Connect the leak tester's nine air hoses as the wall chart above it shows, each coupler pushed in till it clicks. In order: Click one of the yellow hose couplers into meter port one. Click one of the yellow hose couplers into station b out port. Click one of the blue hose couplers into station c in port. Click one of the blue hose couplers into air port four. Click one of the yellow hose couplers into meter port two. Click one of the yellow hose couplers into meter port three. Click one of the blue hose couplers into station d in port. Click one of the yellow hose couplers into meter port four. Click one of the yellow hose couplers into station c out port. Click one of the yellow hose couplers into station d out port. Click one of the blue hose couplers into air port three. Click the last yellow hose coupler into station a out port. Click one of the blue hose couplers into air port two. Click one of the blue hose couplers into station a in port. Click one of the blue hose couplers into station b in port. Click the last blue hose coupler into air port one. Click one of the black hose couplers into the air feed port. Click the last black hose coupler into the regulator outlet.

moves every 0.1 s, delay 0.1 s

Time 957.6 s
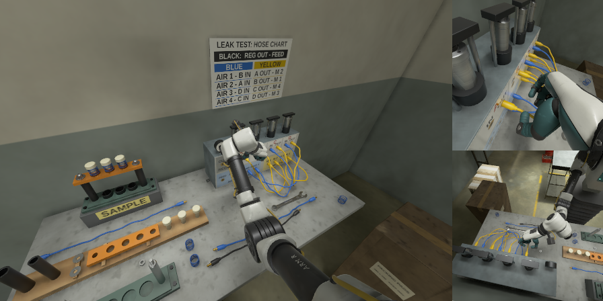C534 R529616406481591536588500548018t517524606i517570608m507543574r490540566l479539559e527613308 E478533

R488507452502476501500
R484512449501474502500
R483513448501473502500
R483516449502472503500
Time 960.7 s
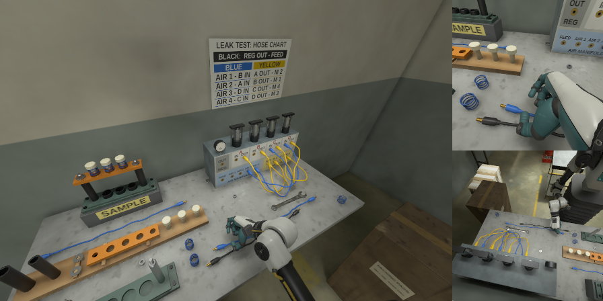C534 R502655330448584483469500595018t517524606i517570608m507543574r490540566l479539559e564636243 E478533

R485522496
R491517498
R495512499
R498507499
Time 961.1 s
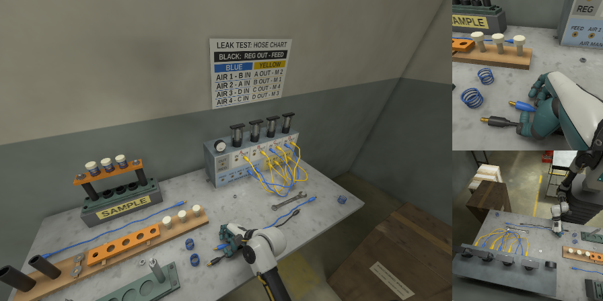C534 R496664329447583483469500595018t517524606i517570608m507543574r490540566l479539559e552638239 E478533

Rt499500500
hold
R498502500t499505500i500495500
hold
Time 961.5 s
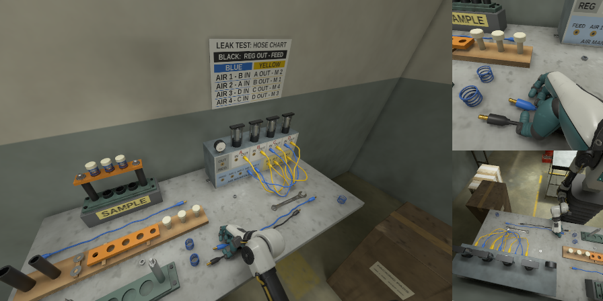C534 R496665329447583483469500595018t518524606i517570608m507543574r490540566l479539559e551638239 E478533

Rt500505500i501495500
Rt499499500i500495500
Rt499499500i500495500
Ri500495500
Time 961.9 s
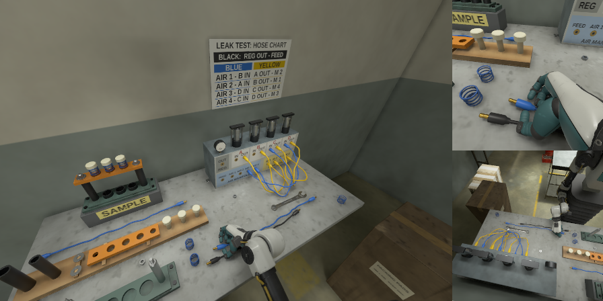C534 R496665329447583483469500595014t518525606i518563608m507543574r490540566l479539559e551638239 E478533

Ri500495500
Ri500495500
Ri500495500
Ri501495500
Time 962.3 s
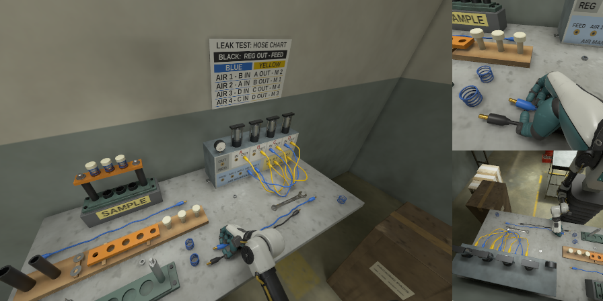C534 R496665329447583483469500595012t518524606i518557608m507543574r490540566l479539559e551638239 E478533

Ri501495499
Rt500504499i501497498
Rt500513496i502490493m500500498r500500498l500500498
Rt502523491i504482486m500500497r500500497
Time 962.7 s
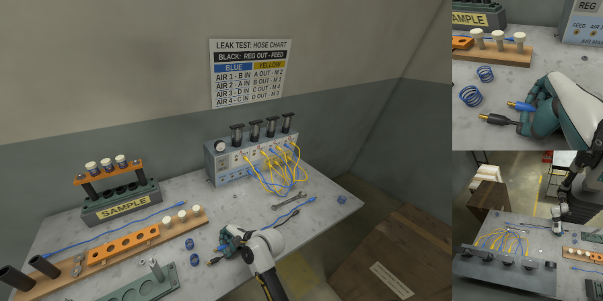C534 R496665329447583483469500595009t518525606i519553608m507543574r490540566l479539559e551638239 E478533

Rt502527486i505477481m500500497r500500497l501500497
Rt502527484i506475479m500500497r500500497
Rt502527483i507474478m500500497r500500497l501501498
Rt502526482i507473476m500500497r500500497l500500498
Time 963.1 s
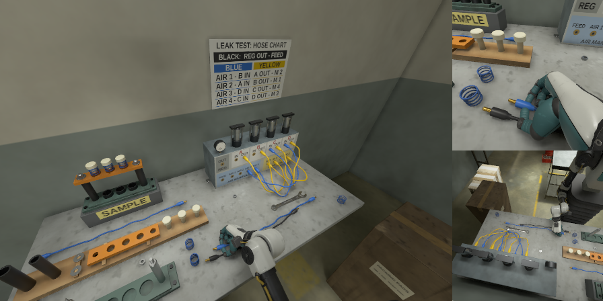C534 R496665329447583483469500595004t520531607i519555609m507544571r490540562l479539556e551638239 E478533

Rt501526482i507472476m500500497r500500497l500500498
hold
Rm500500497r500501497l500501498
hold
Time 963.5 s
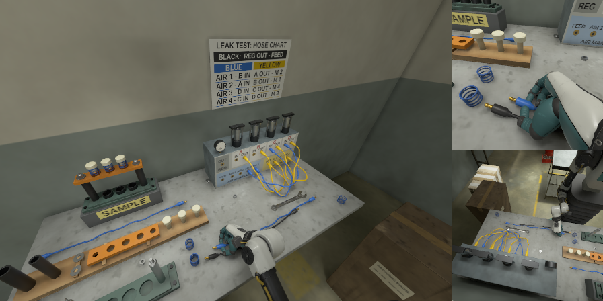C534 R496665329447583483469499595002t521533607i518556610m507544567r490540559l479540554e551638239 E478533

R498500500i508470475m500500497l500501498
R498496500
R499488502499501500500m500501498r499501499l500501499
R500478504500503500500
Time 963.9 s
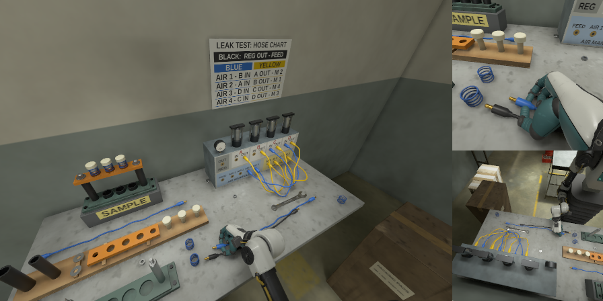C534 R496664329447583483469500595002t520533607i518556610m507544563r490541557l479541552e551638238 E478533

R504468509500507499500
R507460515499512498500t501525482r500502499
R510455521499516497500
R511452525498519497500
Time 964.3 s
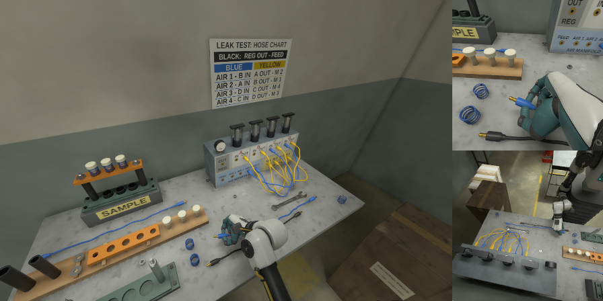C534 R498651334447584489481501598003t520533607i518556610m507545563r490543556l478542551e550639242 E478533

R512453529498521497500
R514456532499523498500
R516464536501524498500
R518472541502525498500
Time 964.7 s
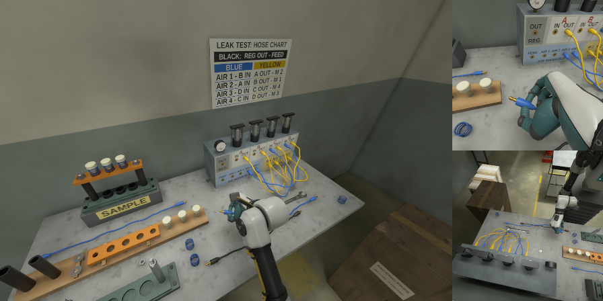C534 R504633346448585503511503599003t520533607i518556610m507545563r490543555l478542551e541640255 E478533

R520477545502527497500
R522479547501528497500
R521480548501529497500
R522480548502530498500
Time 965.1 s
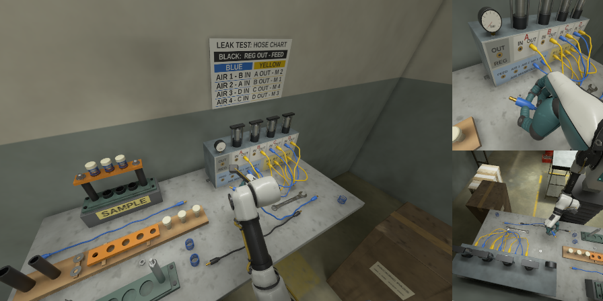C534 R513625365455586523546500589003t520533607i518556610m507545563r490543555l478542551e534637270 E478533

R520482546503529498500
R520484545504529498500
R515496539503525498500
R509511530503518499500
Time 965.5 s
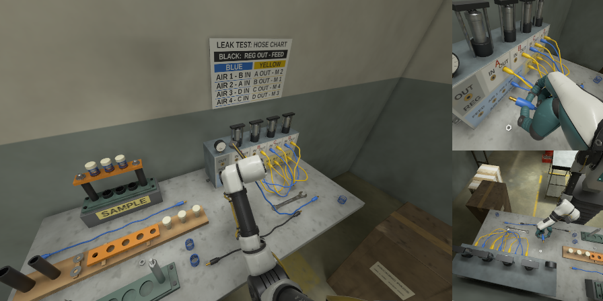C534 R522618384470586541577497563003t520533607i518556610m507545563r490543555l478542551e528630286 E478533

R503527521502511499500
R498537514
R495544510
R494546509
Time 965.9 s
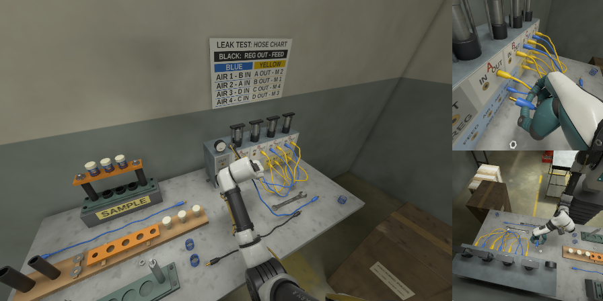C534 R523630393477585546585495552003t520533607i518556610m507545563r490543555l478542551e527628288 E478533

R498543511
R502538513
R508530516
R512523519
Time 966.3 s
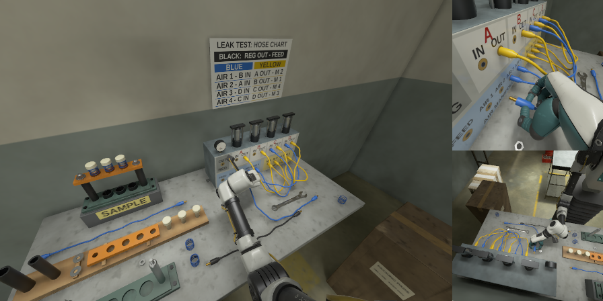C534 R523647398477585546585495552003t520533607i518556610m507545563r490543555l478542551e528629287 E478533

R511516519
R505511517
R500506513
R498502508
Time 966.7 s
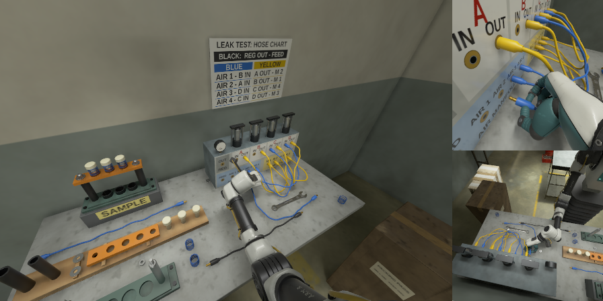C534 R526654406477585547585495552003t520533607i518556610m507545563r490543555l478542551e531627291 E478533

R498499504
hold
hold
R499498499
hold
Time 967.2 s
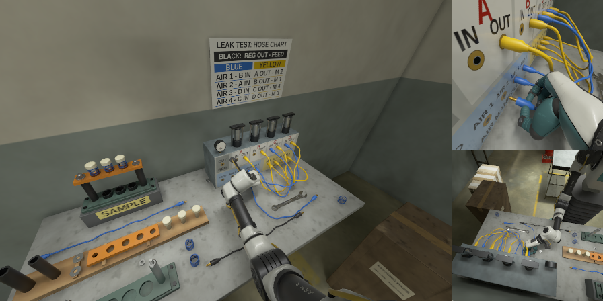C534 R526655408477585547585495552003t520533607i518556610m507545563r490543555l478542551e530626294 E478533

R499498499
R499497498
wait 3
R498498502
R496498506
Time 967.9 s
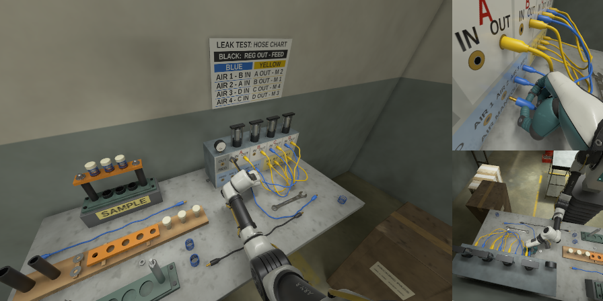C534 R526655408476585547585495552003t520533607i518556610m507545563r490543555l478542551e530626293 E478533

R495498508
R495498507
R496497506498501499500
R496495505496501498500
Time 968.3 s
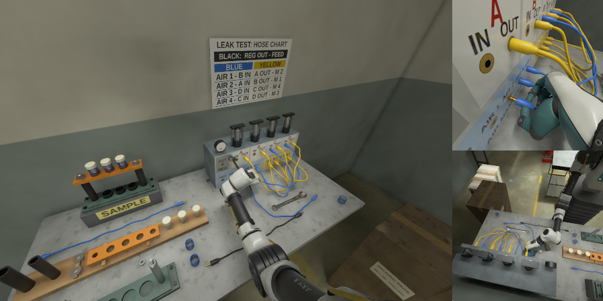C534 R524655411477585547585495552003t520533607i518556610m507545563r490543555l478542551e529624296 E478533

R496495503
R497496502499500499500
R498497501
hold
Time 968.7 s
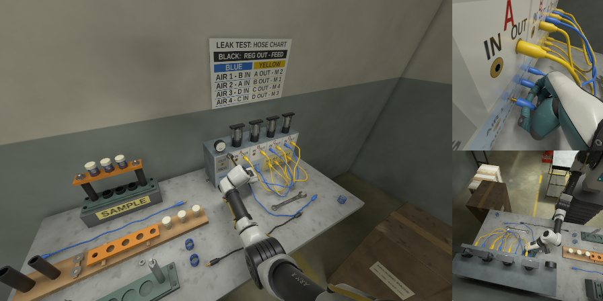C534 R523655412479588543586495552003t520533607i518557610m507545563r490543555l478542551e526621299 E478533

hold
R496497503
R494496505
R492496507
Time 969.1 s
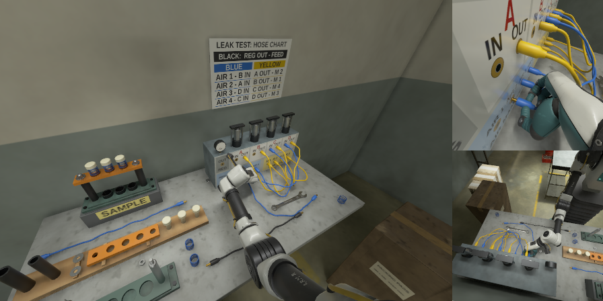C534 R523655412479588543586495551003t520533607i518557610m507545563r490543555l478542551e526621299 E478533

R491496508
R489495510
R488496511
R488497511
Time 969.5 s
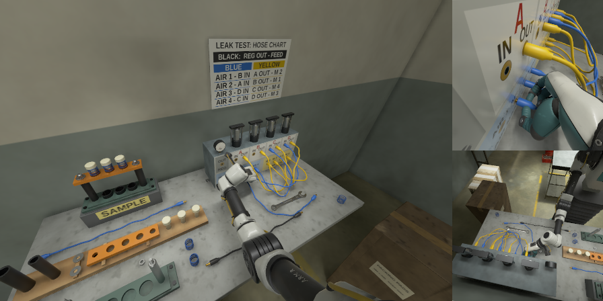C534 R521654415480588543586495551002t518534607i518558610m507545563r490543555l478542551e524619302 E478533

hold
R490497507
hold
hold
R494498504
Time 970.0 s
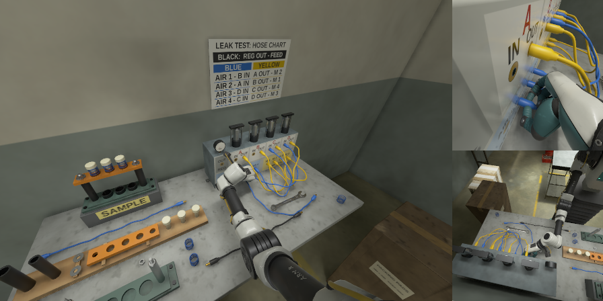C534 R520654416480588543586495551002t516535606i518559610m507545563r490543555l478542551e523617304 E478533

R497498500
R500498497
R502498495
R502498495
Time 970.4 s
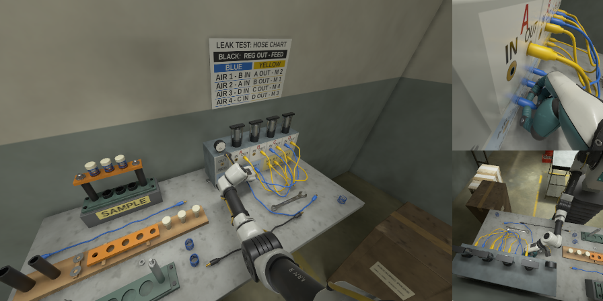C534 R521654414479587544586495551002t518535606i518558610m507545563r490543555l478542551e524619301 E478533

hold
hold
Rt501518488i506474482
Rt500507496i502490495
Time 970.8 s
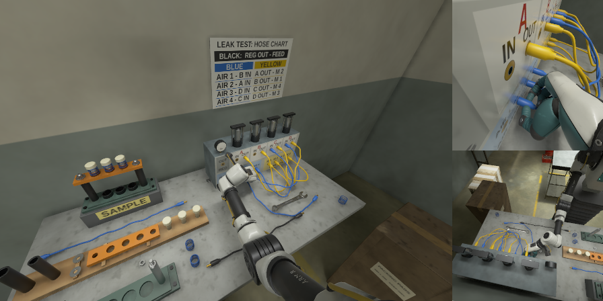C534 R522654413479587544586495551002t519534606i518558610m507545563r490543555l478542551e526620300 E478533

Rt500499500i500501500
Rt500497500i500503500
Rt500495501i500505499
Rt498491499i499509497m500499505r500498504l501498502
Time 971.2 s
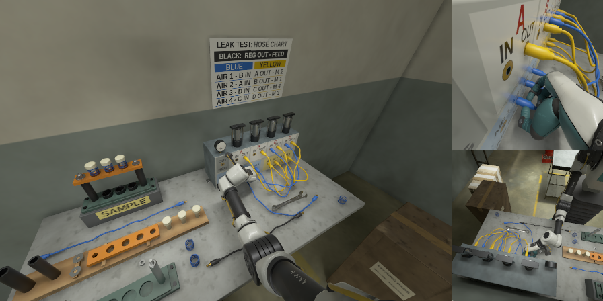C534 R522654413479587544586495552006t519532607i518561611m507545563r490543555l478542551e526620300 E478533

Rt498494499i499507497m500498507l501498506
Rt499499499i500503498m500498507r500498507l500499504
Rt500502500i500499500m499500506r500500504l500499502
Rt500502500m499501504r500500502l500500502
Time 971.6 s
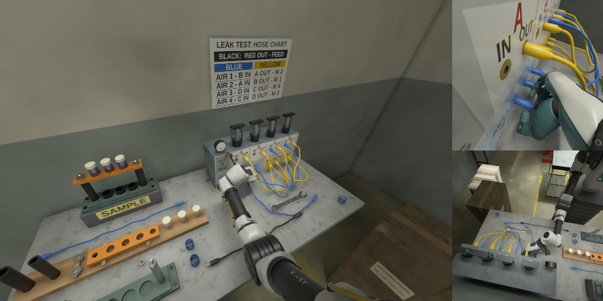C534 R522654413479587544586495552014t517526606i517567608m507542570r490541562l478540556e526620300 E478533

Ri500499500m500501503r500500502
hold
Rm500500501r500500502l500500502
Rr500500502
hold
Rr500499501l501500501
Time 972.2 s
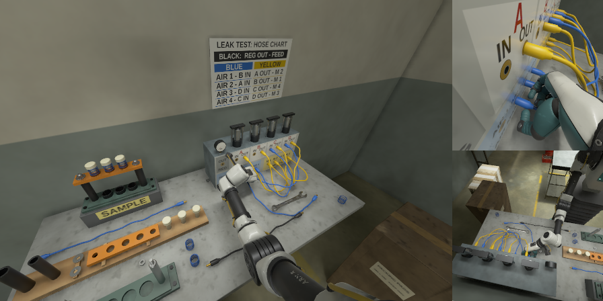C534 R522654413479587544586495552013t517527606i517567608m506543574r490541566l478539559e526620300 E478533

R500498499
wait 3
R500495497
R499492495
R496488491
R493485488
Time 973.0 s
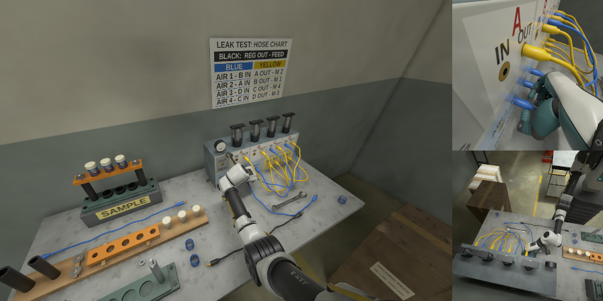C534 R523653413479587544586495552013t517527606i517566608m506543574r490540566l479539560e526620299 E478533

R490481484
R489479480t499496500i499504500
R492473477
R497466476t500497500
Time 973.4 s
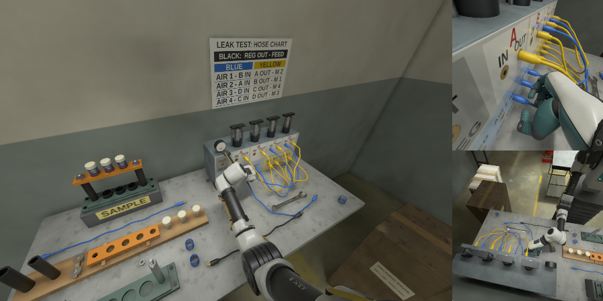C534 R519647407479587544586495552014t517526606i517567608m506543574r490540566l479539560e524623295 E478533

R501459481
R503454487
R503450493
R501452497
